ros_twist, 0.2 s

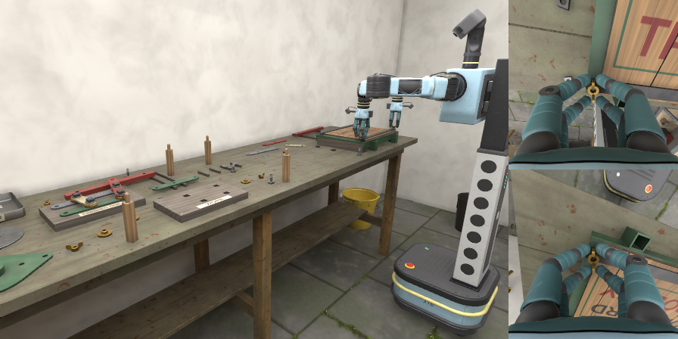R 441 -196 913, 0 0 -100, -33 94 0, 6, tips 18 -11 131, 19 11 131, -19 11 131, -19 -11 131. L 441 197 914, 0 0 -100, 13 -99 0, 6, tips 18 11 131, 19 -11 131, -19 -11 131, -19 11 131. Base. Camera -386 1779 1262, 68 -67 -30, -70 -71 0

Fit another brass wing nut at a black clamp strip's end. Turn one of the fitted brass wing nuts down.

right_twist: {linear: {x: 0.000, y: 0.000, z: 0.000}, angular: {x: 0.00, y: 0.00, z: 0.00}}
right_gripper: {position: 0.011}
right_thumb: {thumb_x: 0.000, thumb_y: 0.000, thumb_z: 0.000}
right_index: {index_x: 0.000, index_y: 0.000, index_z: 0.000}
right_middle: {middle_x: 0.000, middle_y: 0.000, middle_z: 0.000}
right_ring: {ring_x: 0.000, ring_y: 0.000, ring_z: 0.000}
left_twist: {linear: {x: 0.000, y: 0.000, z: 0.000}, angular: {x: 0.00, y: 0.00, z: 0.00}}
left_gripper: {position: 0.010}
left_thumb: {thumb_x: 0.000, thumb_y: 0.000, thumb_z: 0.000}
left_index: {index_x: 0.000, index_y: 0.000, index_z: 0.000}
left_middle: {middle_x: 0.000, middle_y: -0.007, middle_z: 0.001}
left_ring: {ring_x: 0.000, ring_y: 0.000, ring_z: 0.000}
cmd_vel: {linear: {x: 0.000, y: 0.000}, angular: {z: 0.00}}
